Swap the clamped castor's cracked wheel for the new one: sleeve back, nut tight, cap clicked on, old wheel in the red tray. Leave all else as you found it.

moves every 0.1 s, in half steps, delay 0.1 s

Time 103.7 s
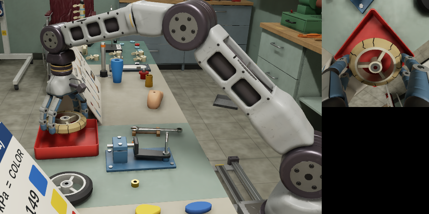C523 R433616493500600500445500416111t519436647i518564647m482564647r482437647e518535457

hold
R504516503
R506532504
R505546502500502500500
R503544501
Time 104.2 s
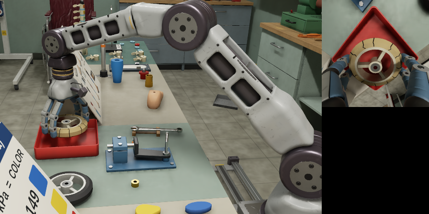C523 R434621493500600500445500416111t519436647i518564647m482564647r482437647e518535457

R502542499
R502534499
R500524500
R500518500
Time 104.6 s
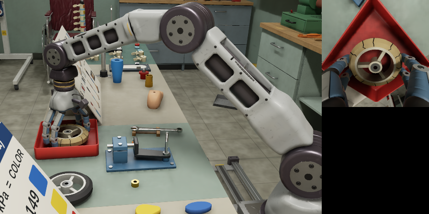C523 R434629493500600500444500417111t519436647i518564647m482564647r482437647e517536458

hold
R500504500t499523502i501462501m501463501r501537501
Rt500508501i500487502m500487502r500512502
Rt500499500i500501500m500501500r500499500
hold
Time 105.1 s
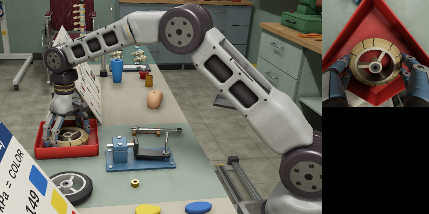C523 R434631493500600500444500417113t519435647i518564647m482564647r482436647e516537458

Ri500501500m500501500
Rt500500501r500500501
Rt500498501i500502501m500502501r500498501
Rt500492499i500507500m500507500r500493500
Rt500492499i500507500m500507500r500493500
Rt500495499r500495499
hold
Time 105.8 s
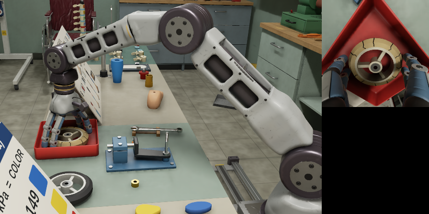C523 R434631493500600500444500417126t519426647i518574647m482574647r482427647e516537458

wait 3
R500472500
R499442498
R501416493499498503500
R504414482501494506500
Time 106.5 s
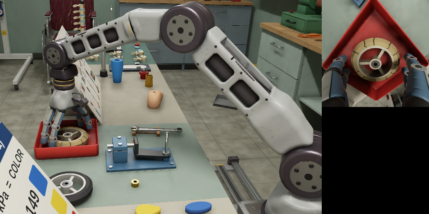C523 R434625493500600500444500417126t519426647i518574647m482574647r482426647e518536458

R511420456505484515500
R518438426508474525500
R528462396512464532500
R531482376515458533500
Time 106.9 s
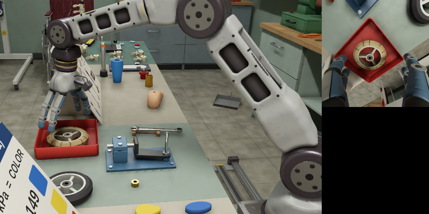C523 R436610485490599503453498412126t519426647i518574647m482574647r482426647e528524451

R532494365515454521500
R532498365512454505500
R529504367507454483500
R526506370502454468500
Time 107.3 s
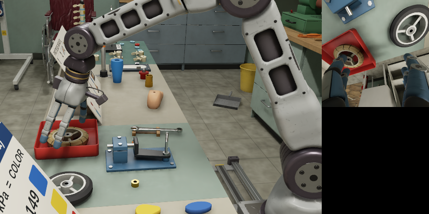C523 R441607462473596506479501402126t519426647i518574647m482574647r482426647e544511437

R521516382497458463500
R518524403494466467500
R511538438496478475500
R506544468497488486500
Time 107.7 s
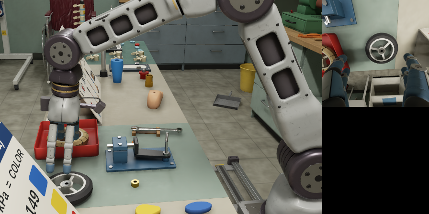C523 R447610435494600501512502401126t519426647i518574647m482574647r482426647e539514430

R503532487
hold
hold
hold
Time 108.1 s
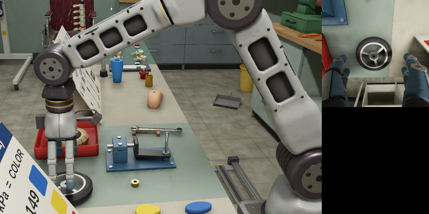C523 R448616430500600500518500402126t519426647i518574647m482574647r482426647e535516428

R500518504
R499536507
R499546507
R500540504
R502538504
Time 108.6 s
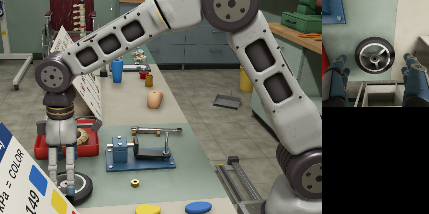C523 R448622431500600500518500402126t519426647i518574647m482574647r482426647e533518429

R501534502t500502500i500498500m500498500r500501500
R500532500t500505500i500495500m500495500r500505500
R500532500t500505500
R500520500t500504500i500496499m500497499r500504500
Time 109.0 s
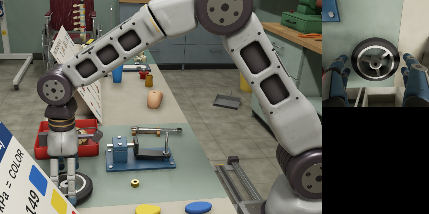C523 R448629432500600500518500402126t519428647i518572647m482572647r482428647e530519429

Rt500503500i500496500m500497500r500504500
Rt500503500i500496500m500497500r500504500
Rt500503500i500496500m500496500r500504500
Rt500503500i500501500r500504500
Rt500510502i500484503m500485503r500516503
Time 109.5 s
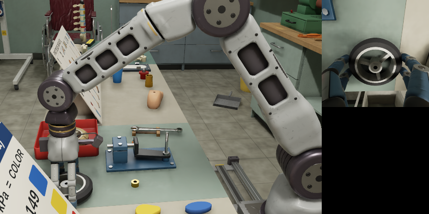C523 R448632432500600500518500402116t519434647i518566647m482566647r482435647e529520429

Rt500522503i500465502m500466503r500534502
Rt500532503i500448499m500450500r500549499
R500500500t500532502i500450499
Ri500451498
Ri500452498
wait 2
R500488500
R500472500
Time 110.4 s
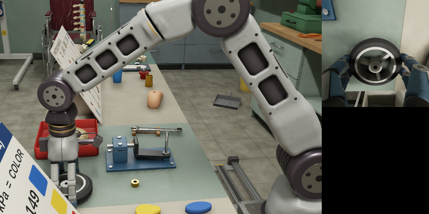C523 R448632432500600500518500402112t519436648i518564647m482564647r482437647e529520429

R500446500
R500428500
R503412501
R506406504
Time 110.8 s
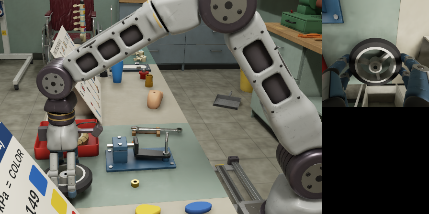C523 R448622432500600500518500402112t519436648i518564647m482564647r482437647e533518429

R526412516
R548428532
R576454549
R595480559
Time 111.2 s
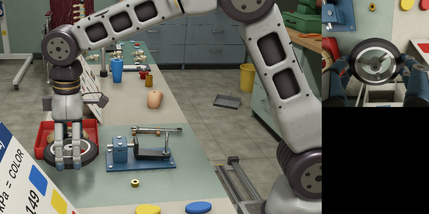C523 R453605435500600500517500402112t519436648i518564647m482564647r482437647e542512430

R606494567
R607500569
R607500569
R606498567
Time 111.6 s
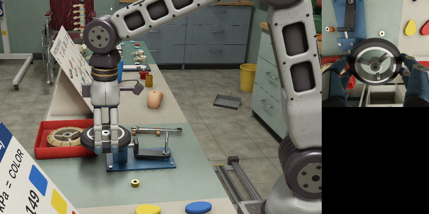C523 R474603448499600500517500402112t519436648i518564647m482564647r482437647e560505433

R606498567
R603498566
R598498565
R587500557
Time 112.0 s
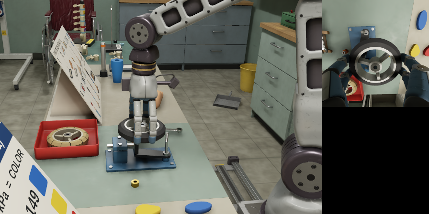C523 R495603461499600499518500402112t519436648i518564647m482564647r482437647e576501433

R566506541
R540512527
R518510513
hold
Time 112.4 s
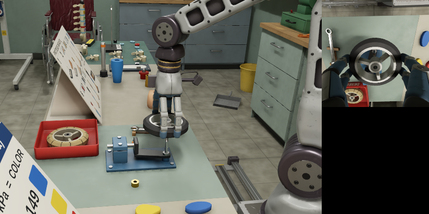C523 R509604470500600500518500402112t519436648i518564647m482564647r482437647e585500431

hold
hold
hold
R499506498t499531501i501452498m501452499r501549498
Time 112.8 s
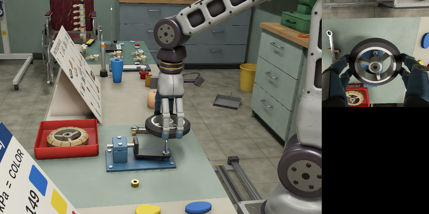C523 R510605470500600500518500402112t519436648i518564647m482564647r482437647e584500431

R497512499
R498516501
R500512500
R500508500
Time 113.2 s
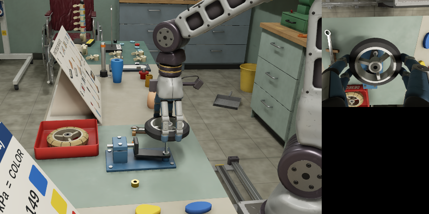C523 R510608470500600500518500402112t519436647i518564647m482564647r482437647e583500432

R500502500
hold
hold
R500512500
R500528500
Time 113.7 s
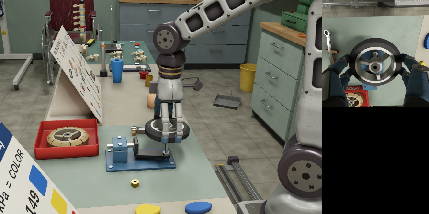C523 R510608470500600500518500402112t519436647i518564647m482564647r482437647e583500432

R500536500
R500534500
R500536500
R500538500
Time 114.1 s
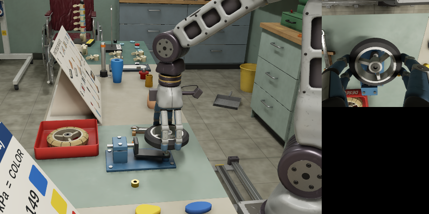C523 R510614470500600500518500402112t519436647i518564647m482564647r482437647e580501434

R500546500
R500552500
R502548499
R502540499
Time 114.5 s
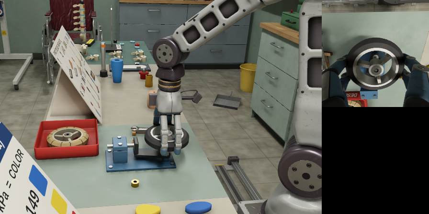C523 R509618471500600500518500402110t519438647i518564647m482564647r482441647e578501435

R502532499
hold
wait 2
R502520499
R502512499
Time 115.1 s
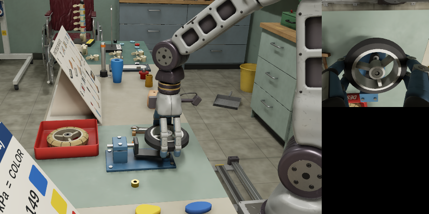C523 R509619471500600499518499402108t519440647i518564646m482564647r482446647e577501435

R500506500
R500500500
R500498500500500500500
R500498500497500499500
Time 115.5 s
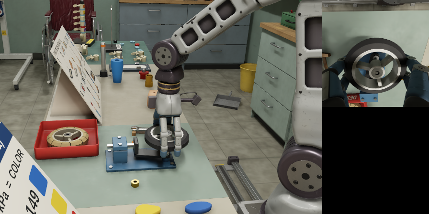C523 R509619471500600499518499402108t519440647i518564646m482564647r482446647e577501435

R500498500495500498500
R500498500495500498500
hold
R498498501497500499500
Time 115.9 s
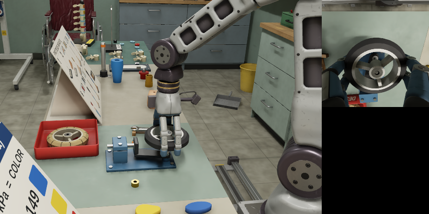C523 R509619470501600495518495402108t519440647i518564646m482564647r482446647e576501436

hold
R500500500
hold
R500502500
R500504500
R500508500499500498500
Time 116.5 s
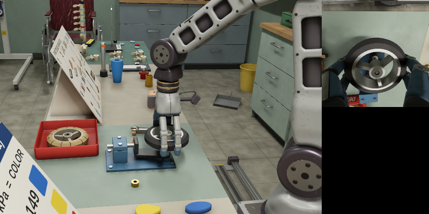C523 R509619471502600494518494402108t519440647i518564646m482564647r482446647e575502437

R500512500497500499500
R500512500
hold
hold
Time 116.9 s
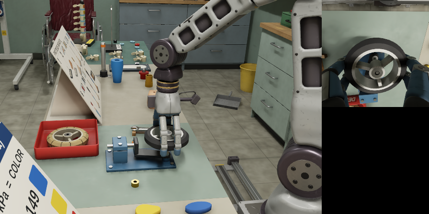C523 R509619471502600493518493402108t519440647i518564646m482564647r482446647e575502437

R502508499
R502504499
R502504499499490498500
R502504499499482498500
R501504497500476500500
R501504497500478500500
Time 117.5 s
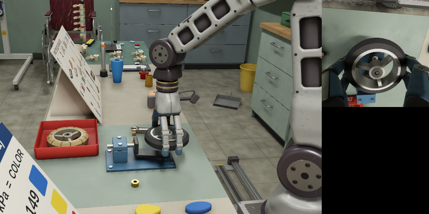C523 R510619471503600493525492404108t519440647i518564646m482564647r482446647e574502437

R499500498500494500500
R498498501500512500500
R498498501500522500500
R499498503500524500500
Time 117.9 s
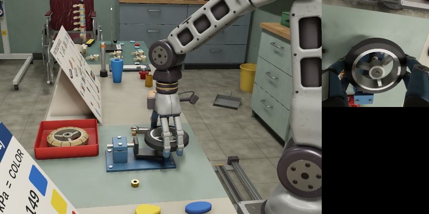C523 R509620470503600493526492404108t519440647i518564646m482564647r482446647e574502437

R501498502500526500500
R503498501500524500500
R502498499500516500500
R500500500500504500500
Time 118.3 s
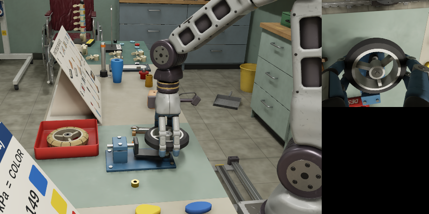C523 R510620471502600493510492401108t519440647i518564646m482564647r482446647e574502437

R500500500500490500500
R500500500500482500500
R499498498500486500500
hold
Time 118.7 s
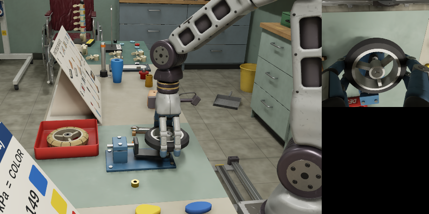C523 R510620471502600493516492402108t519440647i518564646m482564647r482446647e574502437

hold
hold
R500508500
R500518500
R500524500
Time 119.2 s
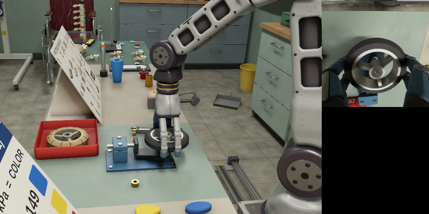C523 R510621470502600493517492402108t519440647i518564646m482564647r482446647e574502437

R500524500
R500522500
R500520500
R500516500
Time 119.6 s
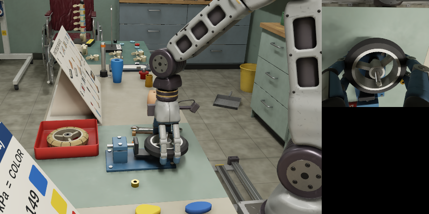C523 R510626470502600493517492402108t519440647i518564646m482564647r482446647e571503439

R498512501
R500506500
R500502500
hold
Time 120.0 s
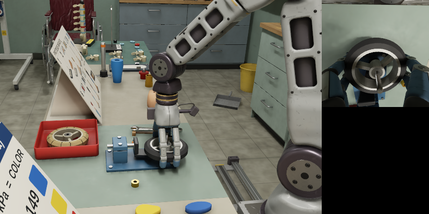C523 R510628470502600493517492402108t519440647i518564646m482564647r482446647e569503440

hold
Rt500514502i500475503m500476503r500520502
Rt499500500i500500501m500500501r500500501
R500502500t500499500
Ri500499500m500499500r500501500
Rt500500501i500498501m500498501
Ri500499501m500499501r500502501
R500500500t500497501i500503501m500502501r500498501
Rt500492500i500506501m500506501r500488501
Rt500490499i500506500m500506500r500483499
Ri500504500m500504500r500486498
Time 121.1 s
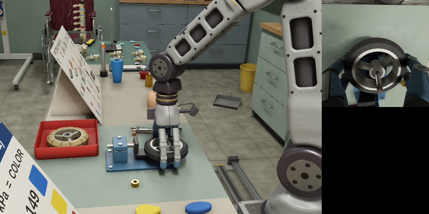C523 R509628470502600493517492402124t519432647i518572647m482572647r482437648e569503440

Rt499498500i500501500m500501500r500496499
Ri500499500m500499500
R500488500503500501500i500498500m500498500r500502500
R502468499505500502500t500501500i500498500r500501500
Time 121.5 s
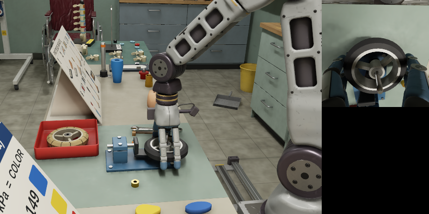C523 R509628470502600493517492402126t518426646i518575647m482575647r482426647e569503440

R502450499509500504500t500504500i500496500m500496500r500503500
R502444499511500503500t500507500i500493500m500493500r500506500
R502444499508500503500t500510500i500491500m500491500r500509500
R501446497t500510500i500490500m500490500r500510500
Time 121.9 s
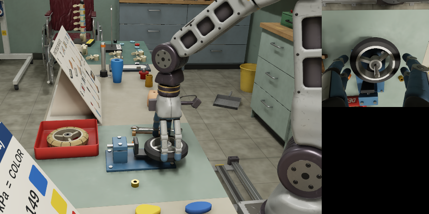C523 R510620471500600498518498402124t518430647i518570647m482570647r482430647e576501436

R501446497t500508500i500490500m500490500r500511500
R498446496500502500500t500506500i500489500m500489500r500511500
R492454493500512500500t500505500i500489500m500489500r500511500
R482464482500526500500t500505500i500489500m500489500r500511500
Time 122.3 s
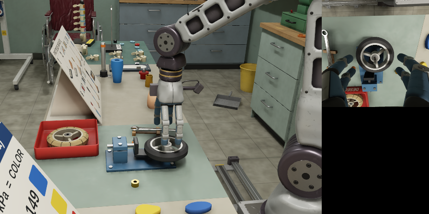C523 R510609470500600500517500401100t518442647i518557647m482558647r482443647e583500432

R475478472499540498500t500506500i500489500m500489500r500511500
R472488467499548498500t500507500i500489500m500489500r500511500
R469498466500552500500t500508500i500489500m500489500r500511500
R468500464500552500500t500509500i500488500m500489500r500512500
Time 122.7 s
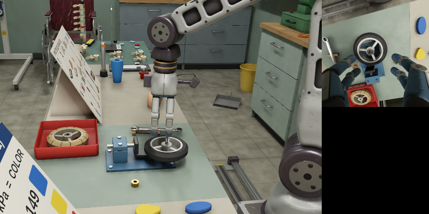C523 R505603465500600500492500400080t518449647i518544647m482544647r482456647e583500431

R466502464500552500500t500509500i500488500m500488500r500512500
R466502464498552501500t500509500i500488500m500488500r500512500
R468500464498552501500t500509500i500493500m500489500r500506500
R468500464498552501500t500509500i500494500m500494500r500506500
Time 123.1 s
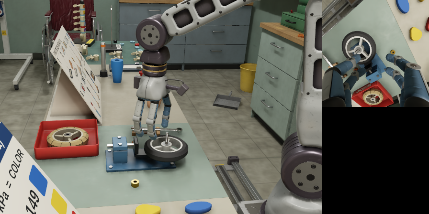C523 R499604458500600500457500410055t518460647i518531647m482531647r482469647e580501431

R468502464500552500500t500510500i500496500m500496500r500504500
R468506464500552500500t500511500
R470512468500548500500t500512497i500482494m500482494r500518494
R475520472498540501500t500501500i500499500m500499500r500501500
